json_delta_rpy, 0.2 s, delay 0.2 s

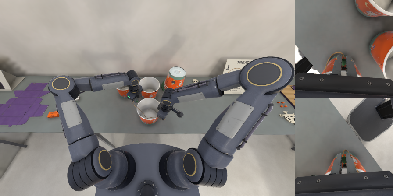R 346 -106 140, 0 0 -100, -82 57 0, 10. L 477 81 142, 0 0 -100, 82 -57 0, 10. Base. Head 0 54. Camera 46 0 777, 58 0 -81, 0 -100 0

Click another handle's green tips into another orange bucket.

{"right": {"position": {"x": 4.0, "y": 4.1, "z": 0.5}, "grip": 0.00}, "left": {"position": {"x": -2.1, "y": -5.0, "z": -1.7}, "grip": 0.00}}
